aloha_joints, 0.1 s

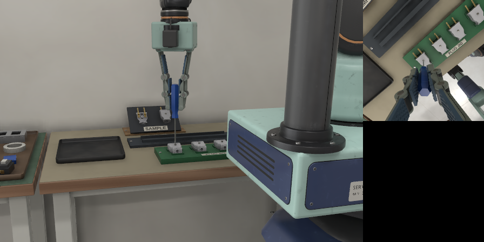R joints -59 29 -43 114 26 48 28, 423 171 989, -1 -1 -100, -45 -89 2, 17. Torso joints 409. Base. Camera -486 393 1179, 94 -24 -25, -25 -97 1
[-1.029, 0.506, -0.752, 1.998, 0.458, 0.831, 0.486, 0.13, 0.409, 0.000, 0.000, 0.000]

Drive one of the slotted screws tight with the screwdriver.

[-1.028, 0.508, -0.750, 1.999, 0.460, 0.829, 0.486, 0.00, 0.409, 0.000, 0.000, 0.000]
